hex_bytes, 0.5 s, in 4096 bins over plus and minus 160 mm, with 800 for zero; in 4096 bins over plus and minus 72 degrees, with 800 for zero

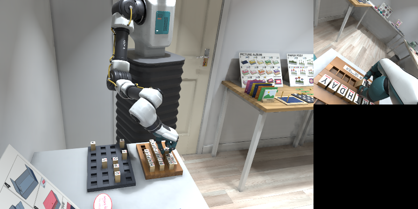R 78 538 748, 4 100 1, 96 -4 26, 5, tips 16 33 124, 16 61 125, 7 46 63, -10 43 56, -22 42 51. Base. Camera 578, 3 41 91, 100 -7 0

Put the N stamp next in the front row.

8017F289B800800800FFF7FA7DC8037FA81A80D800800800800800800800800800800800800
